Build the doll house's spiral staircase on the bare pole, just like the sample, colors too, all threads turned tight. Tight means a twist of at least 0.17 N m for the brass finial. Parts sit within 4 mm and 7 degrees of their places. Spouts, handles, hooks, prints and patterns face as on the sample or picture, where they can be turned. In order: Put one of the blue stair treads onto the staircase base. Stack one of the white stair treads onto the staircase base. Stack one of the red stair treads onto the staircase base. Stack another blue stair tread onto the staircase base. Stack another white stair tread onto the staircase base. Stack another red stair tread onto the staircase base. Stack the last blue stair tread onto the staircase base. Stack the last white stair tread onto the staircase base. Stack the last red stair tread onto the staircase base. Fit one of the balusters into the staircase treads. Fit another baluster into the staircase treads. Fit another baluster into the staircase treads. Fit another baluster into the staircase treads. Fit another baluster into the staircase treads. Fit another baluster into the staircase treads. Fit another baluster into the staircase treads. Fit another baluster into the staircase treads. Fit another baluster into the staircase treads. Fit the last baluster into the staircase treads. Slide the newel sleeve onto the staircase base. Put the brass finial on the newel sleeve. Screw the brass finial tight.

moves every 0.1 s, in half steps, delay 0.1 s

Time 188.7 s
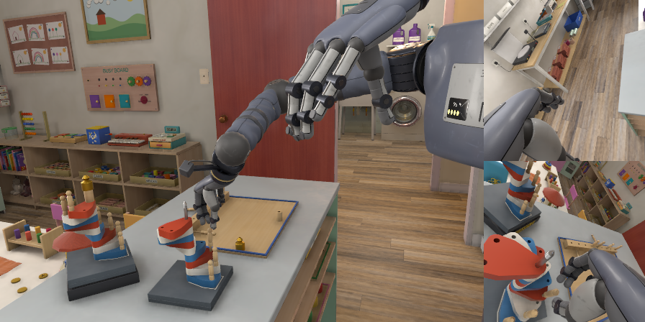C515 R476596465500600500445500583023t515528624i523566625m506566625r490540566l478539560e526528514 L527519357500600500595500532096t515512623i521394624m504394625r487393622l472396602e600503308

hold
hold
R499510503
R496522506t500503500i500498500m500496500
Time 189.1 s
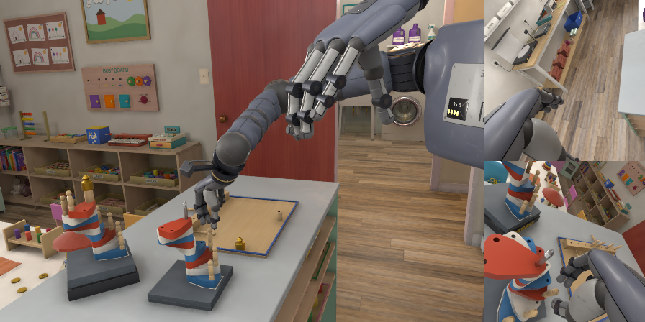C515 R476596465500600500445500583023t515528624i523566625m506566625r490540566l478539560e526529514 L528519357500600500595500532096t515512623i521394624m504394625r487393622l472396602e600503308

R497524503t500504500i500497500m500495500
R498516501i500497500m500495500
R500508500t500503500i500497500m500495500
Rt500503500i500497500m500495500
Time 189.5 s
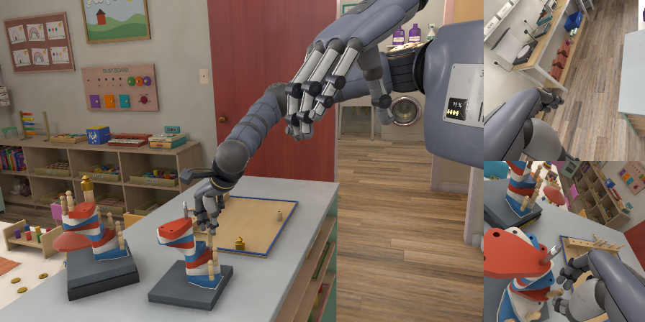C515 R476600466500600500445500583016t515531624i523563625m506561625r490540566l478539560e526530514 L528519357500600500595500532096t515512623i521394624m504394625r487393622l472396602e600503308

Ri500496501m500495500
Rt499503501m500495500
Rt499503500i500495500m500495500
Rt500502500i500493499m500495499
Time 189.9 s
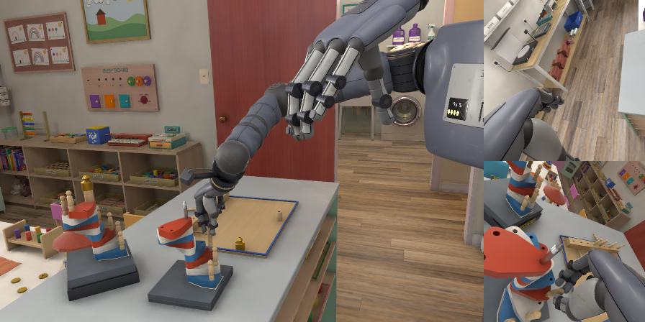C515 R476600466500600500445500583008t515534625i523559626m506555626r490540566l478539560e526531514 L528519357500600500595500532096t515512623i521394624m504394625r487393622l472396602e600503308

R505500496t500499500m500500499
R509500490i500495500
R510500487t500506499i500500499m500497499
R509500490t500512497i499498499m499494499r500500497l501500498
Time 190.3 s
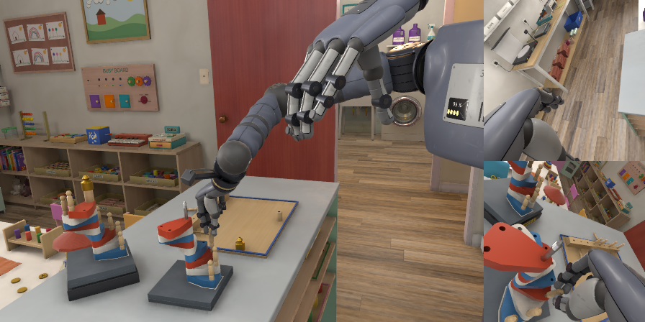C515 R477600465500600500445500583007t515533625i524554626m507555625r490540566l478539560e526531513 L528519357500600500595500532096t515512623i521394624m504394625r487393622l472396602e600503308

R507500495t500510497m499495499
R504500498t500509497i499496499m499495498r500500497l501501497
Ri499495498m500495497r500500497
Rr500500497l501500498
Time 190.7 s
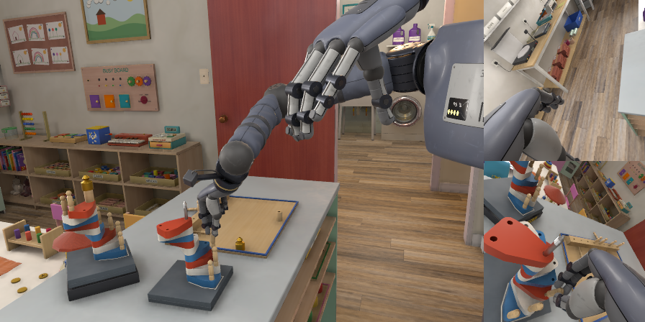C515 R478600464500600500445500583003t516535624i524554625m506553625r490540562l479540556e526531513 L528519357500600500595500532096t515512623i521394624m504394625r487393622l472396602e600503308

Rr500500497l500500498
R500500500m500496498r500500497l500500498
hold
R502500499t499509497r500501497l500501498
R501500497
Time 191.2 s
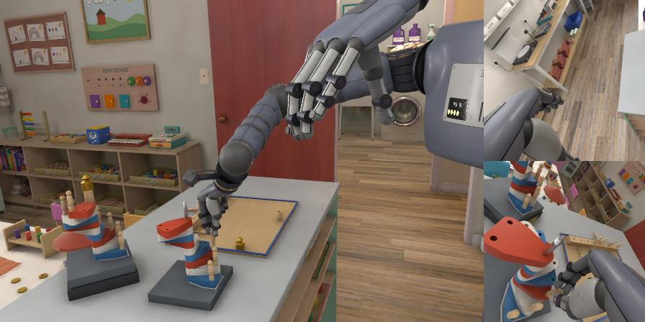C515 R478600464500600500445500583003t516535624i524554625m506553625r490540559l479540554e526531513 L528519357500600500595500532096t515512623i521394624m504394625r487393622l472396602e600503308

hold
Rr500501498l500501498
hold
hold
R497500503r500502499
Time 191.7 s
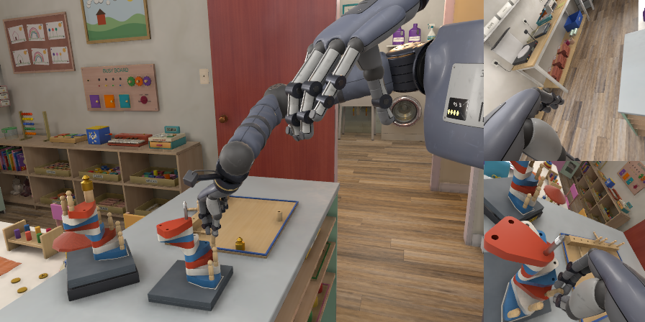C515 R478600463500600500445500583003t516535624i524555625m506553625r490542556l478542551e526531512 L528519357500600500595500532096t515512623i521394624m504394625r487393622l472396602e600503308

R494500507t499507498i499497499m500497499r500501500
R496498506t500502500i500499500m500499500
R497496503497500499500t500499500i500501500m500501500r500499500
R498496501494500496500t500498500i500502500m500502500r500499500
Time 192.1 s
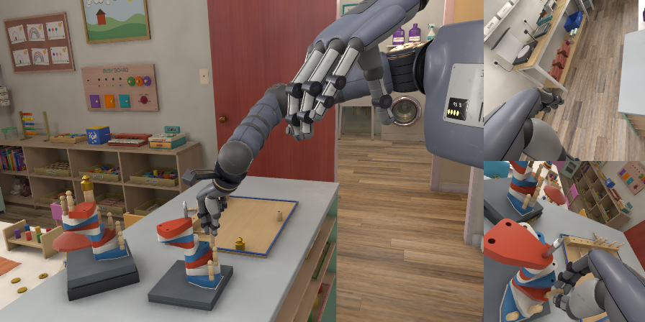C515 R477600464500600499445501583005t516534625i524555626m507553626r490543556l478542551e526531513 L528519357500600500595500532096t515512623i521394624m504394625r487393622l472396602e600503308

R500494500493500494500t500497500i500503500m500503500
R500496500495500498500t500496500i500504500m500504500
Rt500489500i500512500m500515500r500500503l500499504
Rt500493500r500499503l500499503
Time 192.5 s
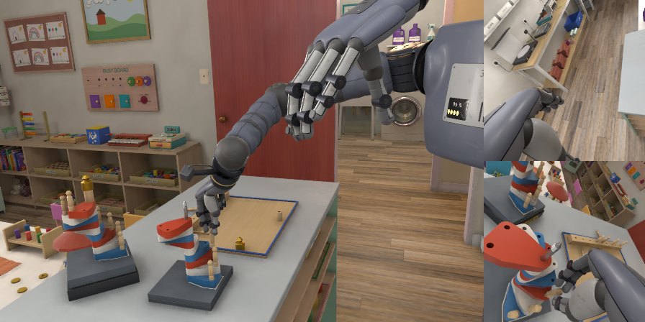C515 R477599464503600495445505583012t516531625i524559625m507557626r490542556l478542551e526530515 L528519357500600500595500532096t515512623i521394624m504394625r487393622l472396602e600503308

Rm500510500r500499507l501498506
Rt499499500l501499503
Rl500500503
R501498502r500500502l500500502
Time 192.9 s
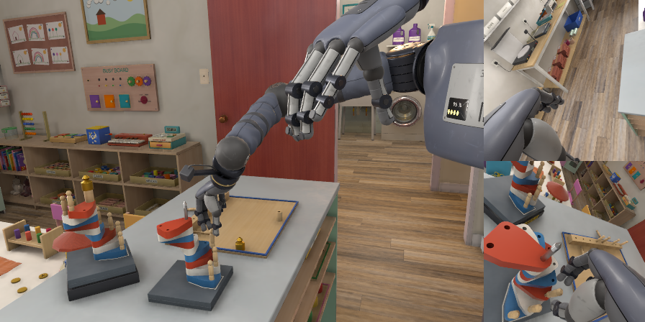C515 R477599464503600495445505583030t515524625i524569626m507570626r490541563l479540557e526531515 L528519357500600500595500532096t515512623i521394624m504394625r487393622l472396602e600503308

R499492503499500498500r500500502
R496484506497500497500
R491484515494500496500r500500502l500500501e502484514
R486488523
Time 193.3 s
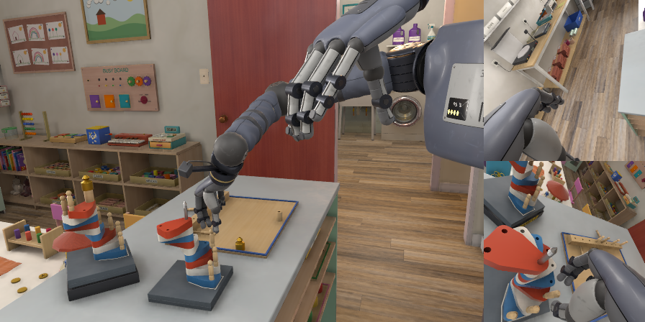C515 R477597465504600494445507583030t515524625i524569626m507570626r490541565l478540558e526530516 L528519357500600500595500532096t515512623i521394624m504394625r487393622l472396602e600503308

R485496521497500499500
R489506515l501499501
R496510506
R500512500
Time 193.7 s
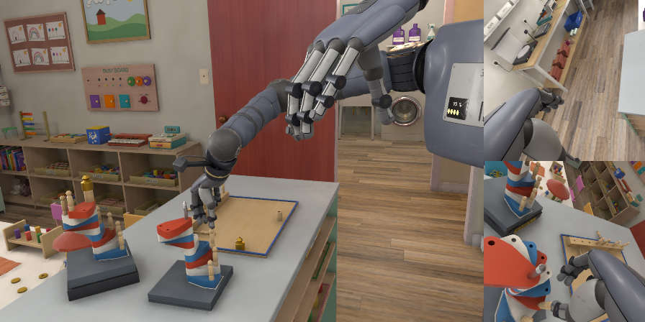C515 R474597469505600492445510583030t515524625i524569626m507570626r490541566l479539560e527528518 L528519357500600500595500532096t515512623i521394624m504394625r487393622l472396602e600502308

R502512499
R502518499
R501522502t501500500
R501526502
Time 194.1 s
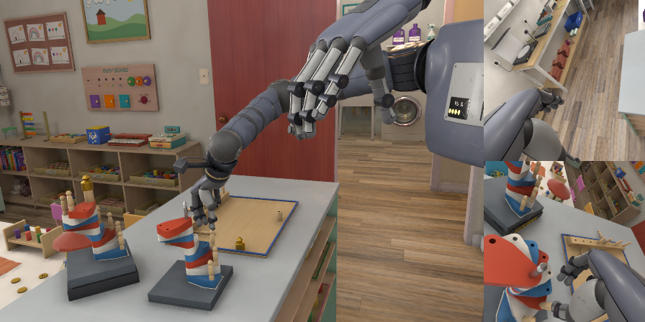C515 R474598469504600491445510583031t514523624i524569626m507570626r490541566l479539560e527529518 L528519357500600500595500532096t515512623i521394624m504394625r487393622l472396602e600502308

R503528501t502501500
R504530498t502502500
R504530498
R504532498
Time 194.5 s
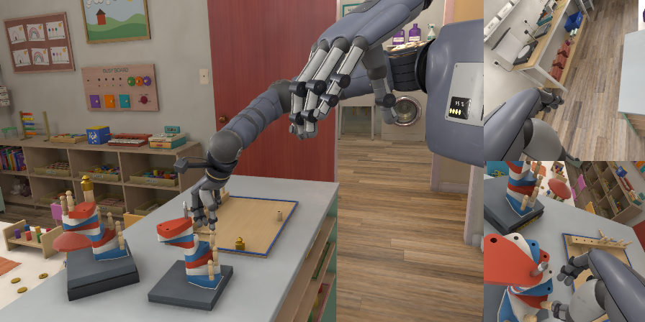C515 R474598468504599490445511583030t514524624i524569626m507570626r490541566l479539560e528529518 L529519357500600500595500532096t515512623i521394624m504394625r487393622l472396602e600502308

R501538502
R500544506t503500501
R499550509
R498558512t504500502
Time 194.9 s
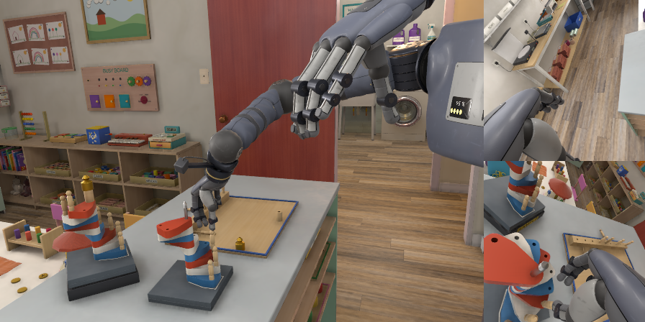C515 R474598468504599489445511583030t514524623i524569626m507570626r490541566l479539560e528529518 L529519357500600500595500532096t515512623i521394624m504394625r487393622l472396602e600502308

R498564512
R500570511
Rt505503502
R487510501500500500500t505502502i500501500 L486504502
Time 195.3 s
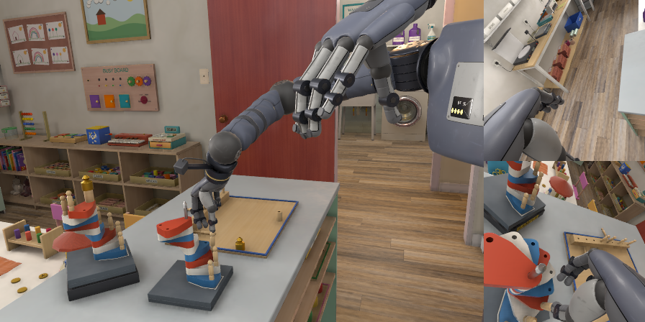C515 R473600469505599488445513582033t513521625i524569626m507570626r490541566l479539560e528530519 L529519357500600500595500532096t515512623i521394624m504394625r487393622l472396602e600503308

Rt506503501
Rt505503500
hold
Rt503504499
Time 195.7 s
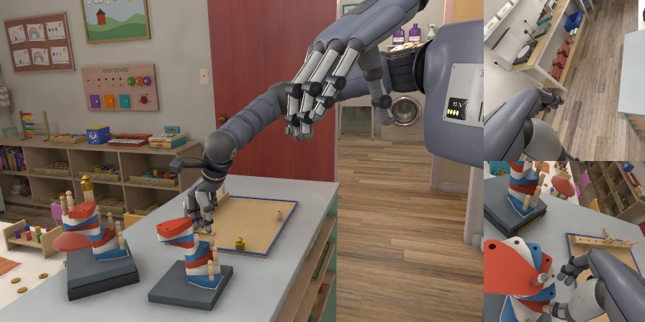C515 R472599469505599486445514582033t516522626i524570626m507570626r490541566l479539560e528530520 L528519357500600500595500532096t515512623i521394624m504394625r487393622l472396602e600503308

R503510501
R501508502t501503499
R499506503t500502499
R501504502
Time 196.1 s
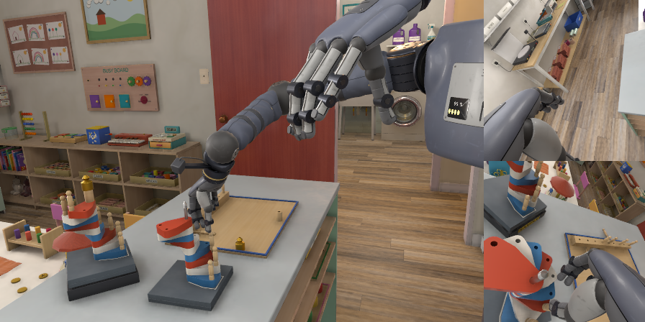C515 R472599469505599487445513582031t518524625i524570626m507570626r490541566l479539560e528530520 L528519357500600500595500532096t515512623i521394624m504394625r487393622l472396602e600502308

R501502502t499502499
Ri500499500
R500504500502500499500t498501500
R502506499504500498500t498501500
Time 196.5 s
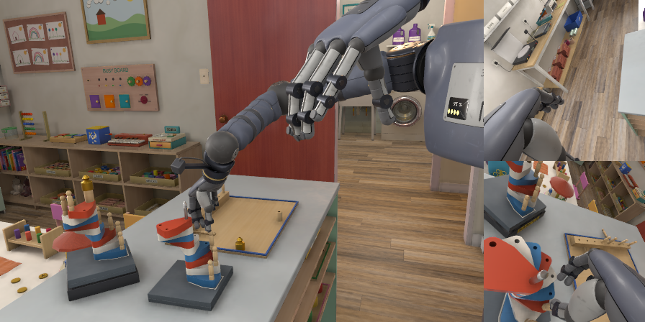C515 R472599469505599488445513582029t517525624i524569626m507570626r490541566l479539560e528530520 L528519357500600500595500532096t515512623i521394624m504394625r487393622l472396602e600502308

R504510500504500500500t498501500
R509514501506500500500
R509518501508500499500t498500500 L498502501
R507520501
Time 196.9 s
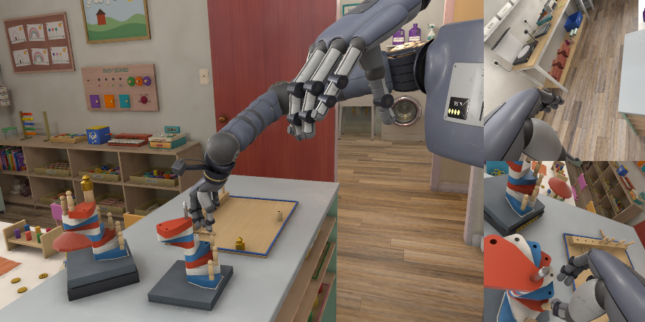C515 R473599469505599490445511583028t516526624i524569626m507570626r490541566l479539560e528530519 L528519357500600500595500532096t515512623i521394624m504394625r487393622l472396602e600502308

R505522502
R503522503504500498500t497498501
hold
hold
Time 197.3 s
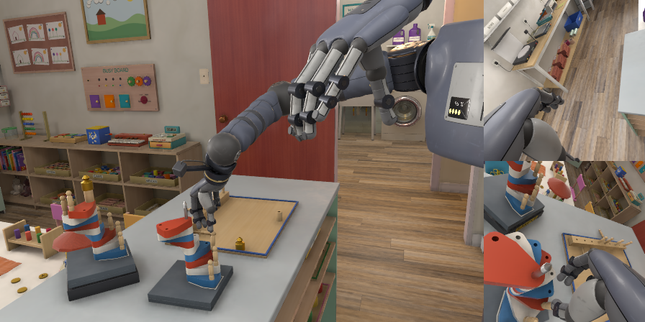C515 R474599469505599491445510583029t516525624i524569626m507570626r490541566l479539560e528530518 L528519357500600500595500532096t515512623i521394624m504394625r487393622l472396602e600503308

hold
R504520505
R503508503t498499501
R503498501t498502501i500497500m500497500
R503494497505500502500t499503499m500497499r500500499l500500499
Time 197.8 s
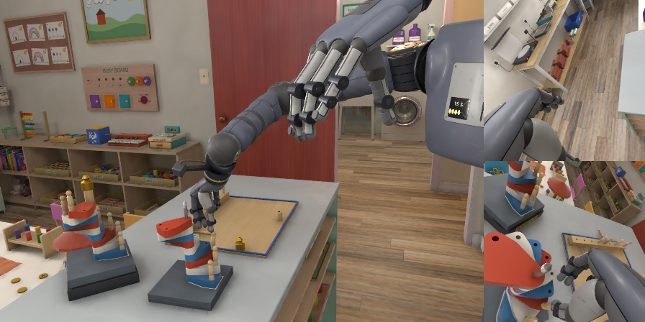C515 R474599469505599492445510583030t516525624i524569626m507570626r490541566l479539560e528530518 L528519357500600500595500532096t515512623i521394624m504394625r487393622l472396602e600503308

R505494491506500504500t501509498i499494499m499494498r500500497l500500498
R511494485509500505500t501502500i500499500m500499500r499500500l500501500
R516492482511500506500i500501500l500500501
R513494484509500507500t500497501l500500501
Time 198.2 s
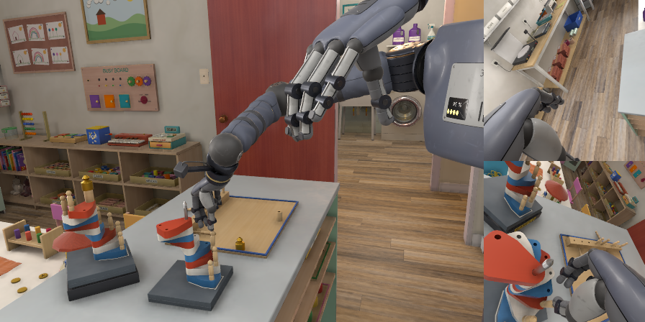C515 R475598467503600497445504584021t515530624i523565625m506565625r490540565l479539559e526530515 L528519357500600500595500532096t515512623i521394624m504394625r487393622l472396602e600503308

R507496491507500506500
R505498496
hold
hold
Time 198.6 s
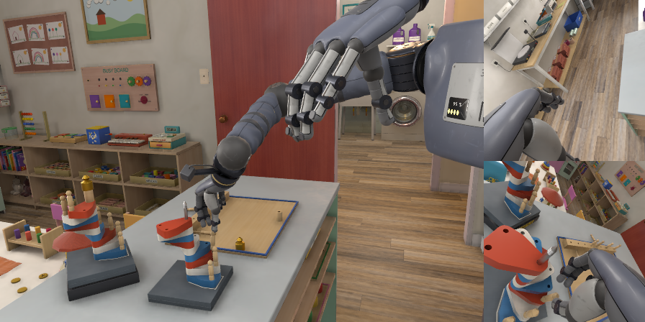C515 R477597465500600501445499584024t515528625i524566625m507566625r490540566l479539560e526530513 L528519357500600500595500532096t515512623i521394624m504394625r487393622l472396602e600503308

hold
R502514499
R506526498t500505500i500496500m500496500
R504526498t500506500i500495500m500495500e500504494
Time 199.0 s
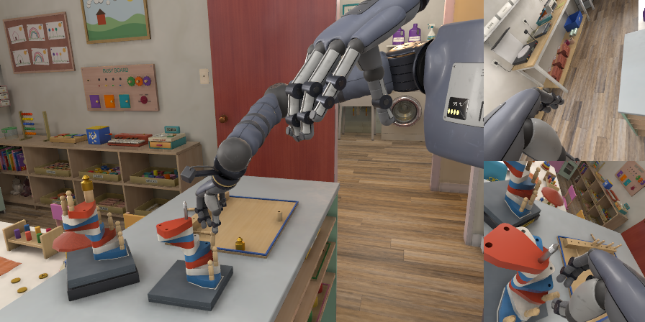C515 R477599465500600501445499584024t515528625i524566625m507566625r490540566l479539560e526531513 L528519357500600500595500532096t515512623i521394624m504394625r487393622l472396602e600503308

R500516500i500495500m500495500
Rt500505500i500495500m500495500
Rt500505500i500495500m500495500
Rt500505500i500495500m500494500
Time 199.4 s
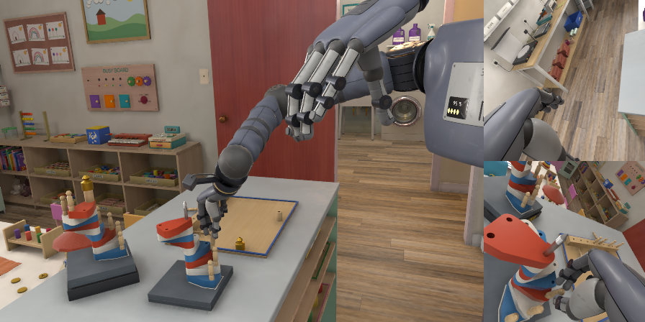C515 R477602465500600501445499584011t515534625i524560626m507560626r490540566l479539560e526532512 L528519357500600500595500532096t515512623i521394624m504394625r487393622l472396602e600502308

Rt500505500i500494500m500494500
R500500500t500500499i500494500m500499500
R503500497t500500499i500494500
R504502494t500508498i499498499m499496498r500500499
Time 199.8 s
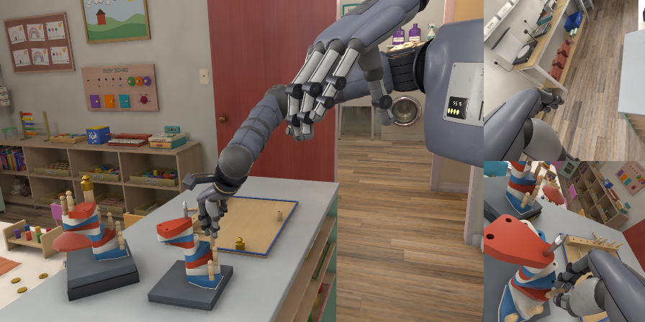C515 R477602465500600501445499584006t515535625i524554626m507557626r490540566l479539560e526532512 L528519357500600500595500532096t515512623i521394624m504394625r487393622l472396602e600502308

R505502491t501513496i498497497m499493497r500500497l501500497
R503500492t501512497i498497497
R502500495t501512497i499495497m500493498r500500497
Rr500500497l501501497
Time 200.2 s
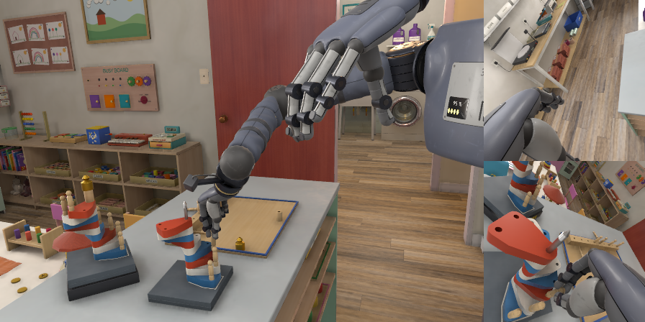C515 R478602463500600501445499584003t515538625i523555625m506556626r490540563l479539557e526532511 L528519357500600500595500532096t515512623i521394624m504394625r487393622l472396602e600502308

Rm500493497
Rr500500497
Rr500501497l500500498
hold
R499500503t500511496r500501497l500500498
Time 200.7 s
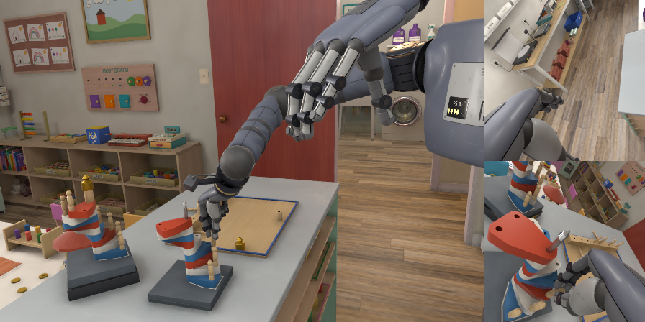C515 R478602463500600501445499584002t516537625i524554626m507556626r490540560l479540554e526532511 L528519357500600500595500532096t515512623i521394624m504394625r487393622l472396602e600502308

hold
R499500503
Ri499495498r500501499l500501499
hold
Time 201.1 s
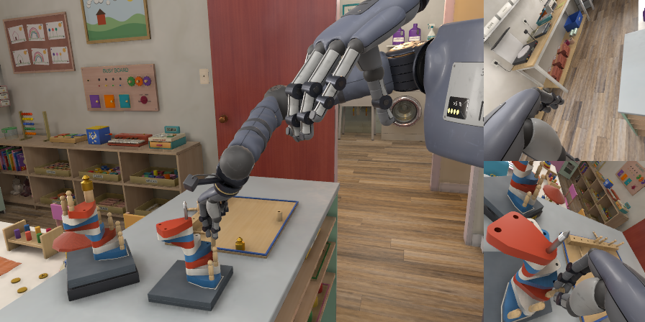C515 R478602464500600501445499584002t516537625i524554626m507556626r490541557l479540552e526532511 L528519357500600500595500532096t515512623i521394624m504394625r487393622l472396602e600502308

hold
R500498500499500498500t500506498i499498499m500496498
R500496500497500497500t500499500i499500500m500499500r500499500l500499500
R499494503494500496500t500498500i500501500m500501500
R499494503494500496500t500498500i500503500m500503500
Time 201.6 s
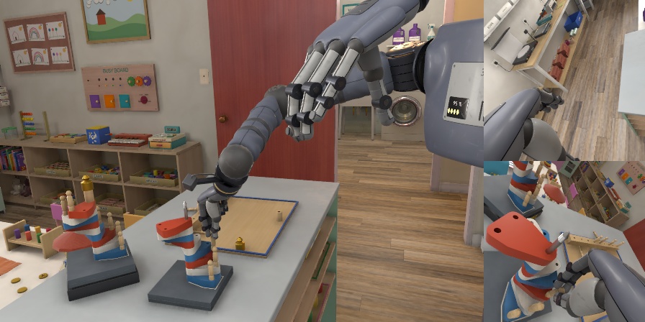C515 R478602464501600500445501584004t516536625i524554626m507556626r490542557l478541551e526532512 L528519357500600500595500532096t515512623i521394624m504394625r487393622l472396602e600502308

R500496500495500498500t500497500i500504500m500504500
Rt500493500i500509500m500508500r500500502l501500502
Rt500490500i500513500m500511500r500499504l501500503
Ri500510500m500509499
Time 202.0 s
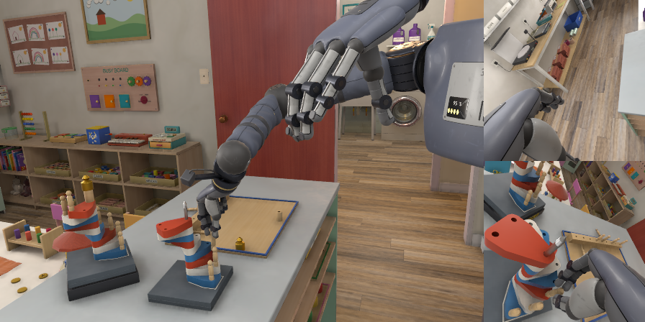C515 R478601464503600497445505583013t516532625i524559626m507561626r490541557l478540552e526531513 L528519357500600500595500532096t515512623i521394624m504394625r487393622l472396602e600502308

R501500502r500500506l500499505
hold
Rt499499500r500500504l500500504
R500498500
